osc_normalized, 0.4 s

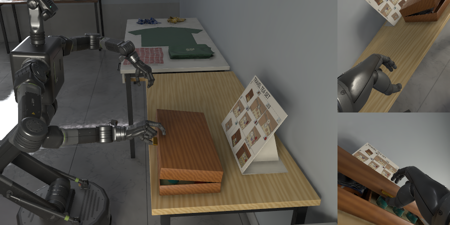R 548 -348 110, 80 0 -60, 60 0 80, 50, tips 15 14 125, 24 80 126, 6 79 125, -10 40 66, -21 39 59. L 492 233 113, 0 0 -100, -90 43 0, 45, tips 15 -17 125, 24 -77 125, 6 -77 126, -10 -40 66, -21 -39 60. Base. Camera 516 -1621 870, 5 89 -45, 100 -7 -1

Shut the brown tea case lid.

[-0.017, 0.003, -0.061, 0.000, -0.066, 0.000, 0.00, 0.000, 0.000, 0.000, 0.000, 0.000, 0.000, 0.000, 0.000, 0.000, 0.000, 0.000, 0.000, 0.000, 0.000, 0.000, 0.000, 0.000, 0.000, 0.000, 0.000, 0.000, 0.06, 0.000, 0.000, 0.000, 0.000, 0.000, 0.000, 0.000, 0.000, 0.000, 0.000, 0.000, 0.000, 0.000, 0.000, 0.000, 0.000, 0.000, 0.000]
